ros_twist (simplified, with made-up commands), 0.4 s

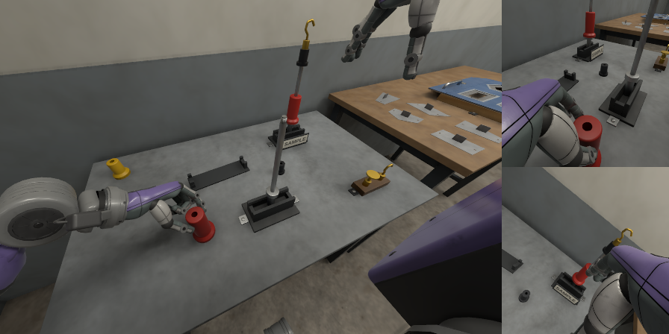R 384 -399 341, 0 0 -100, 100 0 0, 96, tips 15 -12 123, 21 106 124, 4 106 125, -13 107 122. L 401 -14 81, -41 -40 -82, -70 71 0, 17, tips 12 -27 124, 16 -73 125, 6 -43 70, -10 -40 62. Base. Camera 190 -38 426, 61 -33 -72, -48 -88 0

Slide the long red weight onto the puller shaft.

right_twist: {linear: {x: 0.000, y: 0.000, z: 0.000}, angular: {x: 0.00, y: 0.00, z: 0.00}}
right_gripper: {position: 0.096}
right_thumb: {thumb_x: 0.000, thumb_y: 0.000, thumb_z: 0.000}
right_index: {index_x: 0.000, index_y: 0.000, index_z: 0.000}
right_middle: {middle_x: 0.000, middle_y: 0.000, middle_z: 0.000}
right_ring: {ring_x: 0.000, ring_y: 0.000, ring_z: 0.000}
left_twist: {linear: {x: -0.003, y: -0.029, z: 0.159}, angular: {x: 0.00, y: 0.00, z: 0.00}}
left_gripper: {position: 0.000}
left_thumb: {thumb_x: 0.009, thumb_y: -0.025, thumb_z: -0.023}
left_index: {index_x: 0.006, index_y: 0.025, index_z: -0.023}
left_middle: {middle_x: 0.000, middle_y: 0.000, middle_z: -0.007}
left_ring: {ring_x: 0.000, ring_y: -0.003, ring_z: -0.008}
cmd_vel: {linear: {x: 0.000, y: 0.000}, angular: {z: 0.000}}
